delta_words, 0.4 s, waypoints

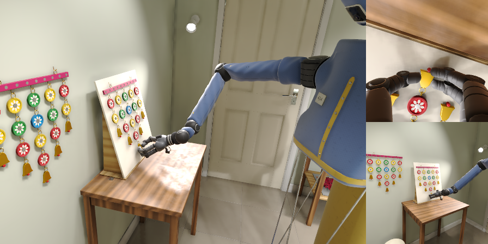R -210 639 1248, -90 40 17, -10 20 -97, 20, tips 0 -24 159, 15 16 160, -15 21 161. Base. Camera 720, 2 35 94, 100 -6 0

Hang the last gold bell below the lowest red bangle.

R down 1 tipaway 0 open 2t500498500i500502500m500502500 B500500500
